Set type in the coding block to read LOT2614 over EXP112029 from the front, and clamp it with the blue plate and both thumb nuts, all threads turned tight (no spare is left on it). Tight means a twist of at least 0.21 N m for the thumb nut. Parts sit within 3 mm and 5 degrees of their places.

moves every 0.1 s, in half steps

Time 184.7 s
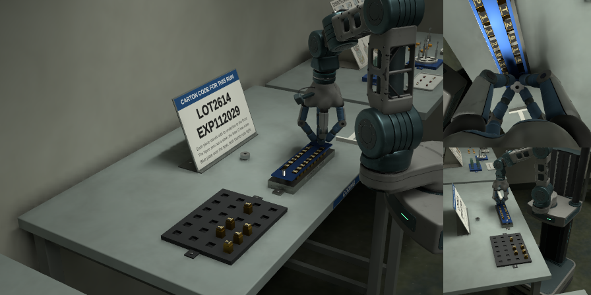C525 R565660611500600500518500598019t500482656i519500657m500519656r481500657e588562551

R500504500500608500500
R500504500500608500500
R500504500500608500500i460499469r541499468
R500504500499608502500i460499469r541499468
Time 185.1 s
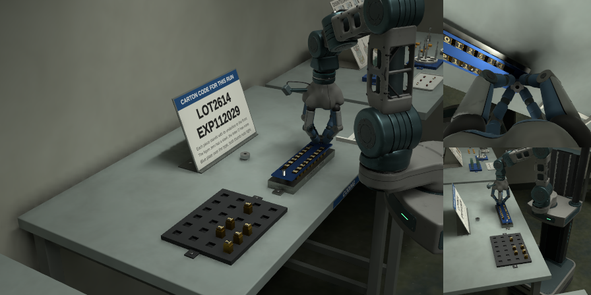C525 R565660612500600501582499557019t500482656i519500657m500519656r481500657e588561551

R500504500499608502500i460499469r541499468
R500504500499608502500i460499469r541499468
R500504500500608500500i460499469r541499468
R500504500500608500500i460499469r541499468
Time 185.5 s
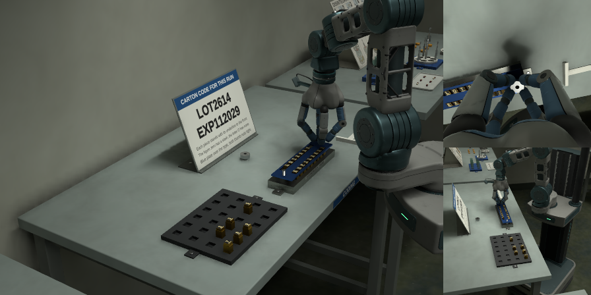C525 R565660612500600500599500483019t500482656i519500657m500519656r481500657e588561552

R500504500500608500500i460499469r541499468
R500504500499608502500i460499469r541499468
R500504500499600502500i460499469r541499468
R500504500500564500500i460499469r541499468
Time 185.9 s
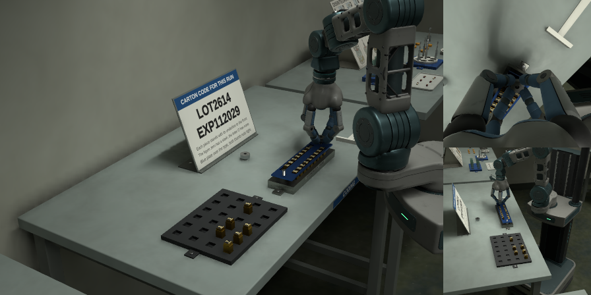C525 R565660612500600500563500422019t500482656i519500657m500519656r481500657e588561552

Ri460499469r541499468
Ri460498469r541498468
Ri460498469r541498468
Rt500519490i468499479m500468479r533499478
R501502498t500507497i488499494m500488494r512499494
Rt500499500i501500500m500501500r499500500
R500502500t500497500i503500500m500503500r497500500
R500502500500494500500t500495500i505500500m500505500r495500500
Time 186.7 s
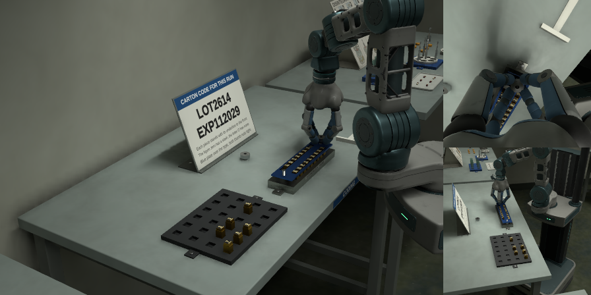C525 R565660612500600500559500419024t500479657i521500657m500522657r479500657e588561552

R500500500500456500500t500491500i509500500m500509500r491500500
R501498498500414500500t500491500i509500500m500509500r491500500
R501496498500392500500t500494501i506500501m500505501r494500501
R500496500500388500500t500498501i502500500r498500500
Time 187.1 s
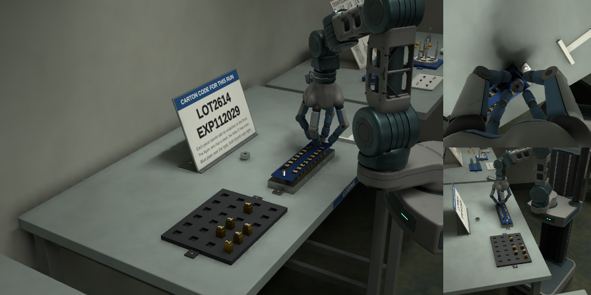C525 R565659611500600500591500459041t500470657i530500657m500530657r470500657e588561551

R499496502500388500500
R500496500501388498500
R500496500501386498500
R500496500500386500500
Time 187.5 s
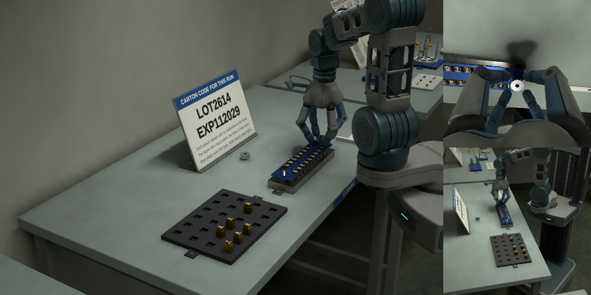C525 R565658611500600500592500539041t500470658i530500657m500530657r470500657e588561551

R499498502498388499500
R500500500500388500500
R500500500500388500500
R500500500500388500500
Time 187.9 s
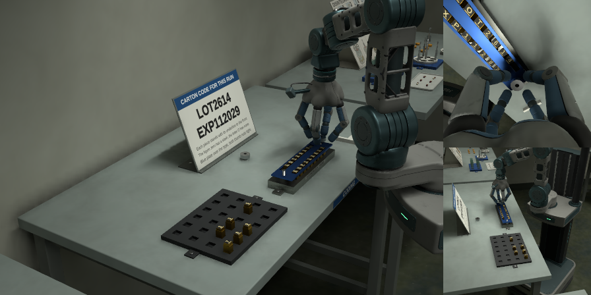C525 R565658612500600500534500594041t500470658i530500657m500530658r470500657e588561551

R500502500500388500500
R500502500500388500500
R500500500501388498500
R500498500501388498500
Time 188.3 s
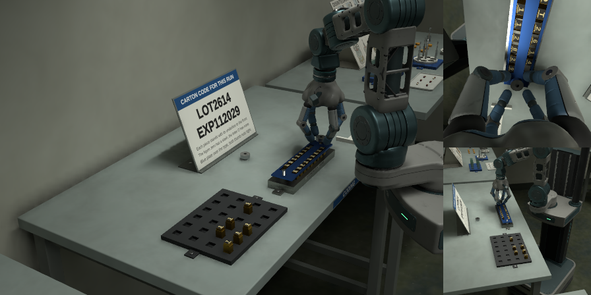C525 R565658612500600500454500589041t500470658i530500657m500530658r470500657e588561551

R500500500500388500500
R500500500500388500500
R500502500500388500500
R500504500501388498500
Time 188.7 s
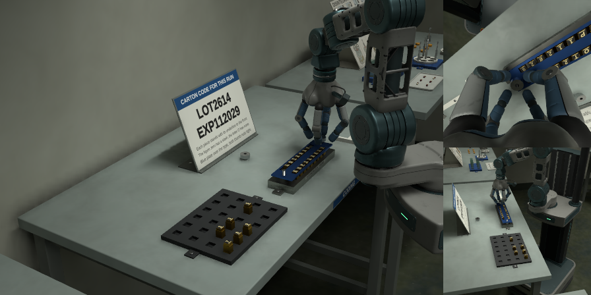C525 R565658612500600500404500527041t500470658i530500657m500530658r470500657e588561551

R500504500501388498500
R500502500500388500500t500505500i496500500m500495500r504500500
R500502500500388500500
R500500500500394500500t500505500i496500500m500495500r504500500
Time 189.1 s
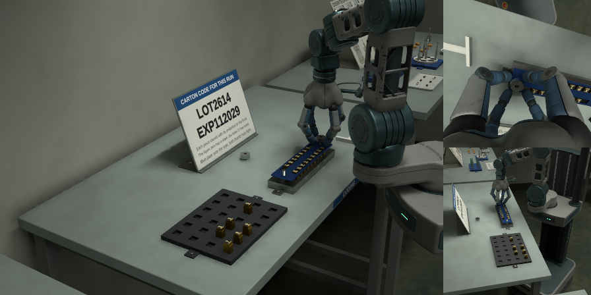C525 R565659612500600500415500448035t500473658i527500657m500527658r473500657e588561552

R500500500500432500500t500506500i496500500m500495500r504500500
Rt500505500i496500500m500495500r504500500
Rt500506500i496500500m500495500r504500500
Rt500501500i496500500m500495500r504500500
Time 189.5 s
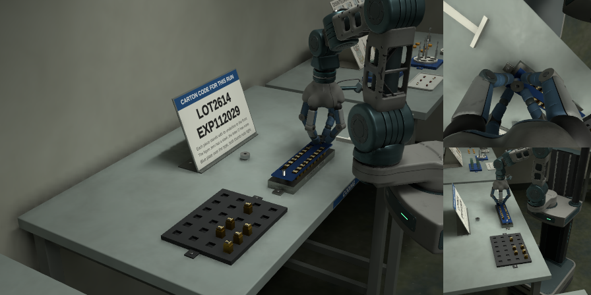C525 R565659612500600500434500425025t500478658i523500657m500522658r477500657e588561552

Ri496500500m500500499r504500500
R500500500500508500500i501500500m500500499r505500500
R500500500500544500500t500513494i485500493m500483492r515500493
R500500500500586500500t500524487i469500481m500467480r530500481
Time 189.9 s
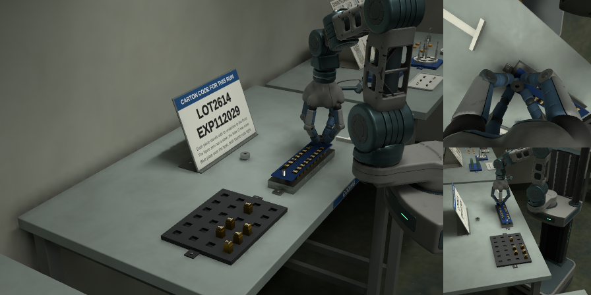C525 R565659612500600500425500434023t500479658i522500657m500521657r480500658e588561552

R501500498500608500500t500529483i461500473m500460473r537500473
R501500498500612500500t500530481i460500470m500459470r539500470
R500498500500614500500
R500498500500614500500
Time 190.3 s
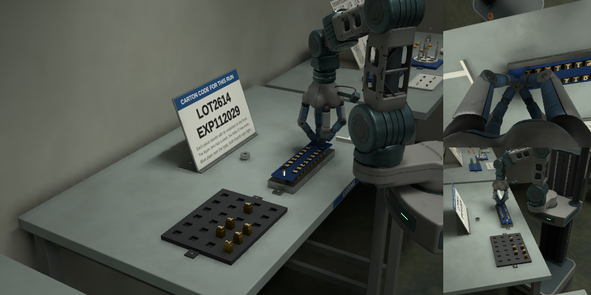C525 R565659612500600500400500509019t500481657i519500656m500519657r481500657e588561552

R500498500500612500500
R500498500499612502500
R500498500499612502500
R498498499500612500500
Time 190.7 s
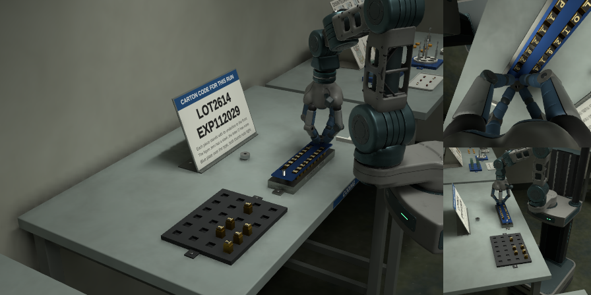C525 R565659612500600500438500579019t500481657i520500656m500519657r481500657e588561552

R498498499500612500500
R500498500500614500500
R500498500499614502500
R500498500499612502500
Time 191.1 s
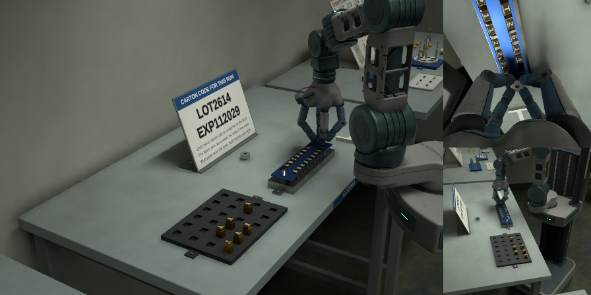C525 R565659612500600500516500599019t500481657i519500656m500519657r481500657e588561552

R500498500500612500500
R500498500500612500500
R500498500500612500500
R500498500500614500500
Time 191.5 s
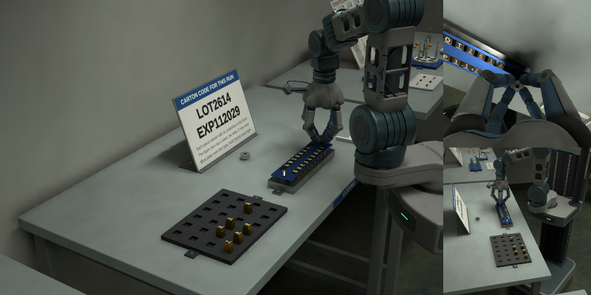C525 R565659611500600500583500556019t500481657i520500656m500519657r481500657e588561552

R500498500500614500500
R500498500502612501500
R500498500502612501500
R500498500500612500500
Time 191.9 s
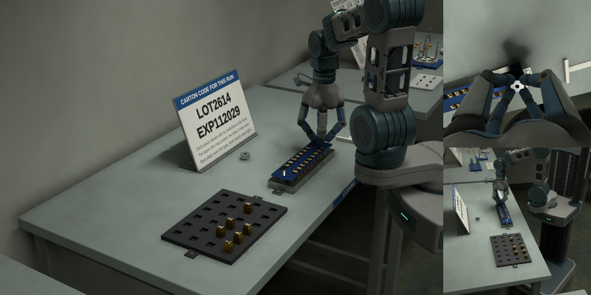C525 R565659611500600500597500477019t500481657i520500656m500519657r482500657e588561551

R500498500500612500500
R500498500500606500500
R500498500500568500500
R500498500500526500500
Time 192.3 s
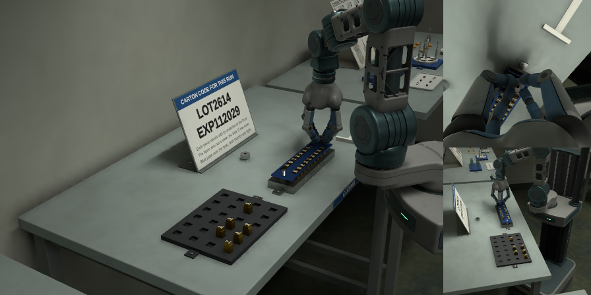C525 R565659612500600500560500420019t500481657i520500656m500519657r482500657e588561552

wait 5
Rt500528482m501460471r539500469
hold
hold
R502496501t500515492i478500487m501478488r522500487
R502494501t500500501i499500500m500499500r500500501
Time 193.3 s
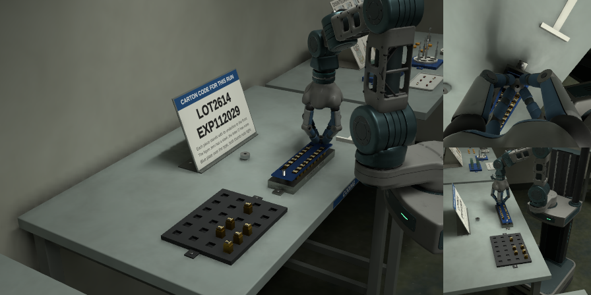C525 R565659612500600500559500419020t500481657i520500657m500519657r481500657e588561552

Rt500498500i502500500m500502500r498500500
R500494500500492500500t500496500i504500500m500504500r496500500
R500496500500454500500t500491499i509500499m500509499r492500499
R500496500500414500500t500490499i510500499m500510499r490500499
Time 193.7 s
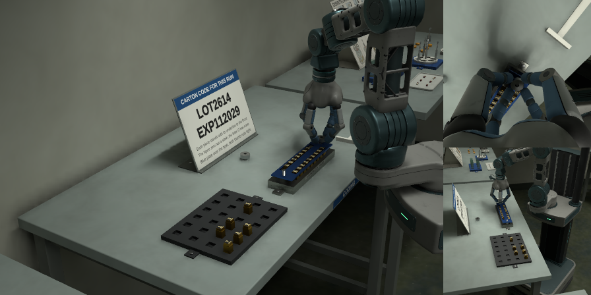C525 R565658612500600500575500434033t500474657i526500657m500525657r475500657e588561551

R500498500500392500500t500493500i506500500m500507500r493500500
R500500500500388500500t500498501i502500501m500503501
R500500500500388500500
R500500500500388500500
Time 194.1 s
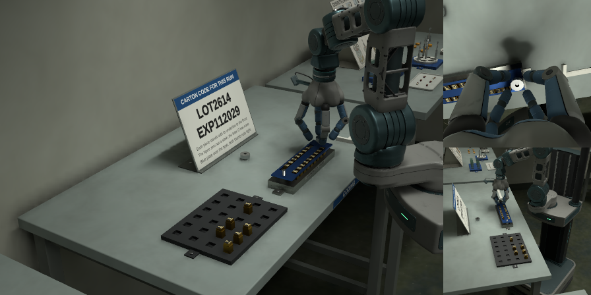C525 R565658612500600500600500509042t500470658i530500657m500531658r470500657e588561551

R500500500500386500500
R500500500500386500500
R500500500500388500500
R500500500500388500500
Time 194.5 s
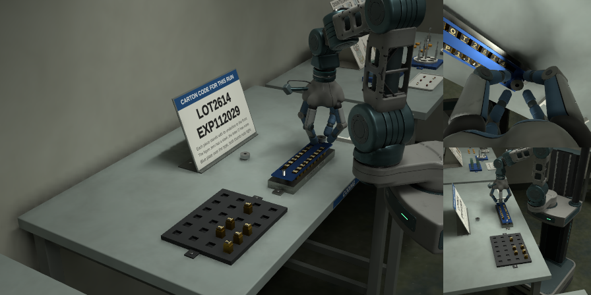C525 R565658612500600500561500579042t500470658i530500657m500530658r470500657e588561551

R500500500500388500500
R500500500499388497500
R500500500501388498500
R500500500500388500500
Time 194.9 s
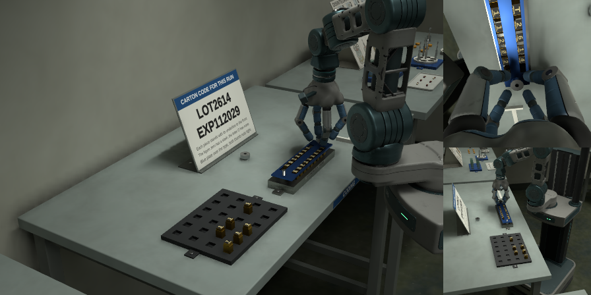C525 R565658612500600500483500599042t500470658i530500657m500530658r470500657e589561551

R500500500500386500500
R500500500500386500500
R500500500500388500500
R500500500501388498500
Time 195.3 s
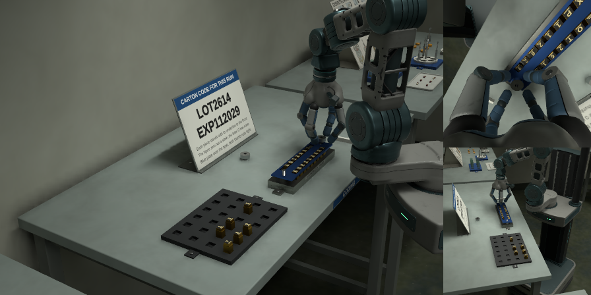C525 R565658612499600500416499554042t500470658i530500657m500530658r470500657e589562551

R500502500501388498500
R500502500500388500500
R500504500498388499500
R500502500501388498500t500506500i495500500m500494500r504500501e496498503
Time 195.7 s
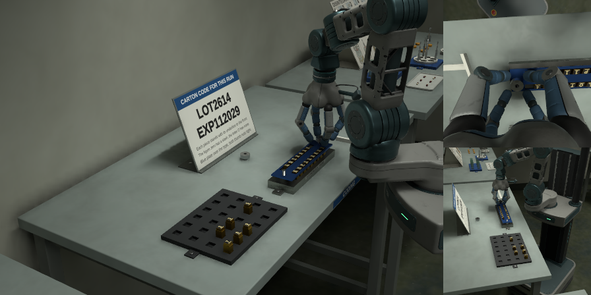C525 R565659612500600500403500475042t500470658i530500657m500530658r470500657e590562552

R500502500500388500500
R501500498500394500500t500506499i495500500m500494500r504500500
R500500500500432500500t500506500i495500500m500494500r506500500
Rt500506500i495500500m500494500r506500500
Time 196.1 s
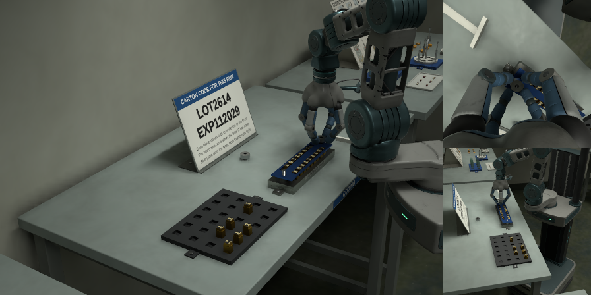C525 R565659612500600500434500424027t500477658i524500657m500523658r475500658e590561552

R500500500t500505500i495500500m500494500
R500500500500500500500t500500499i495500500m500497500r506500500
Rt500508496i492500496m500491495r509500496
R500500500500508500500t500519490i476500486m500474485r525500486
